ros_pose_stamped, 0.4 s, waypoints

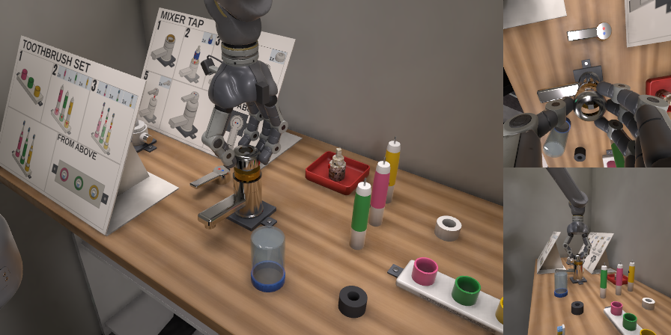R 568 -177 148, 0 0 -100, 87 -49 0, 48, tips 0 -32 175, 30 22 176, 0 39 179, -30 24 176. Base. Camera -111 -482 616, 76 33 -56, 38 -93 -2
pose: {position: {x: 0.5682, y: -0.1766, z: 0.1477}, orientation: {x: -0.863, y: -0.505, z: 0.001, w: 0.002}}
gripper: {position: 0.0477}
thumb: {thumb_x: 0.0000, thumb_y: -0.0320, thumb_z: 0.1750}
index: {index_x: 0.0303, index_y: 0.0225, index_z: 0.1759}
middle: {middle_x: 0.0000, middle_y: 0.0390, middle_z: 0.1786}
ring: {ring_x: -0.0303, ring_y: 0.0237, ring_z: 0.1760}
base: {forward: 0.0000, left: 0.0000, turn_left: 0.000}

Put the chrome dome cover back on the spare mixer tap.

pose: {position: {x: 0.5686, y: -0.1768, z: 0.1275}, orientation: {x: -0.863, y: -0.505, z: 0.000, w: 0.001}}
gripper: {position: 0.0329}
thumb: {thumb_x: 0.0000, thumb_y: -0.0080, thumb_z: 0.1670}
index: {index_x: 0.0303, index_y: 0.0169, index_z: 0.1742}
middle: {middle_x: 0.0000, middle_y: 0.0112, middle_z: 0.1708}
ring: {ring_x: -0.0303, ring_y: 0.0161, ring_z: 0.1734}
